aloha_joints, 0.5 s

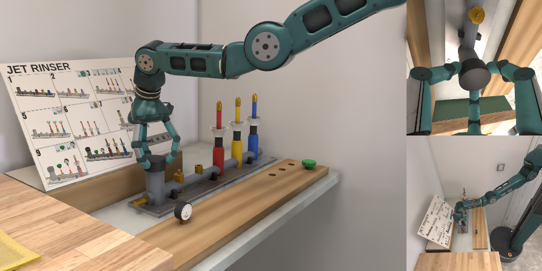R joints -37 53 39 -15 -71 -143, 534 336 95, -26 -1 -97, -97 -4 26, 47, tips 0 -32 151, 27 16 151, -29 17 152. Torso joints 730. Base. Camera -284 673 382, 84 -48 -25, -50 -87 0
[-0.646, 0.925, 0.674, -0.258, -1.239, -2.496, 0.32, 0.000, -0.032, 0.151, 0.027, 0.016, 0.151, -0.029, 0.017, 0.152, 0.730, 0.000, 0.000, 0.000]

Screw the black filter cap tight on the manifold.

[-0.650, 0.992, 0.535, -0.421, -1.631, -1.331, 0.22, 0.000, -0.006, 0.140, -0.004, -0.002, 0.134, 0.003, -0.002, 0.134, 0.730, 0.000, 0.000, 0.000]
